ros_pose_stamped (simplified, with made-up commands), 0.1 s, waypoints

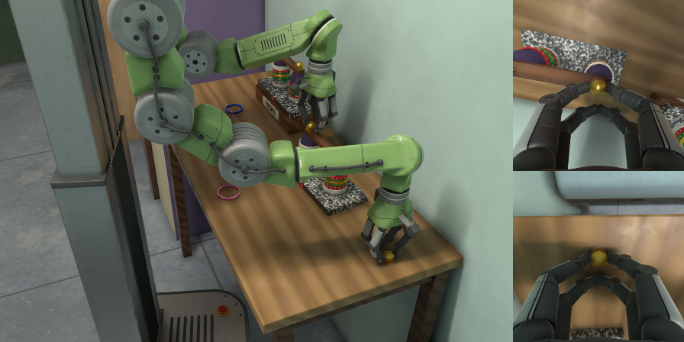R 531 -195 816, 0 0 -100, -95 -32 0, 18, tips 18 -16 147, 18 18 147, -18 5 142, -18 -6 143. L 430 155 946, 0 0 -100, -52 86 0, 18, tips 18 16 146, 18 -18 147, -18 -6 143, -18 5 142. Base. Camera 202 -999 1617, 5 82 -58, 100 -7 -2
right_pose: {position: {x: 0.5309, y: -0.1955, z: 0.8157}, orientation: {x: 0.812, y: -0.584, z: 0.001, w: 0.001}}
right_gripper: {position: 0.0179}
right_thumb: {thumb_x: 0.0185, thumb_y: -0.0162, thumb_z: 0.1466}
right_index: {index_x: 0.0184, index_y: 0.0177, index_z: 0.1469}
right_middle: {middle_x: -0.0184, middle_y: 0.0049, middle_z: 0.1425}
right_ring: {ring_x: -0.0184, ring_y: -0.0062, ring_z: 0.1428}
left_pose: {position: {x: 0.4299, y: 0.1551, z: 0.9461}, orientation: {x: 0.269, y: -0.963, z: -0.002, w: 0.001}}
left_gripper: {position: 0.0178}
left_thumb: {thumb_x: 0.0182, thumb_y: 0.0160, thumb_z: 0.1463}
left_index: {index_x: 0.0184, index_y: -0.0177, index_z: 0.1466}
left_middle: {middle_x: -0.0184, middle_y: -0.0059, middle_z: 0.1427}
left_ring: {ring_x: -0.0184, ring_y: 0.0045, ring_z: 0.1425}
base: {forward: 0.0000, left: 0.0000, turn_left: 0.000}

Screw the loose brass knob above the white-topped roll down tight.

right_pose: {position: {x: 0.5301, y: -0.1965, z: 0.8163}, orientation: {x: 0.814, y: -0.581, z: 0.002, w: -0.001}}
right_gripper: {position: 0.0033}
right_thumb: {thumb_x: 0.0185, thumb_y: 0.0009, thumb_z: 0.1396}
right_index: {index_x: 0.0184, index_y: -0.0081, index_z: 0.1351}
right_middle: {middle_x: -0.0184, middle_y: -0.0072, middle_z: 0.1361}
right_ring: {ring_x: -0.0184, ring_y: 0.0063, ring_z: 0.1365}
left_pose: {position: {x: 0.4309, y: 0.1494, z: 0.9465}, orientation: {x: 0.130, y: -0.991, z: -0.002, w: 0.001}}
left_gripper: {position: 0.0025}
left_thumb: {thumb_x: 0.0181, thumb_y: -0.0044, thumb_z: 0.1373}
left_index: {index_x: 0.0184, index_y: 0.0119, index_z: 0.1326}
left_middle: {middle_x: -0.0184, middle_y: 0.0107, middle_z: 0.1335}
left_ring: {ring_x: -0.0184, ring_y: -0.0120, ring_z: 0.1331}
base: {forward: 0.0003, left: -0.0004, turn_left: 0.000}
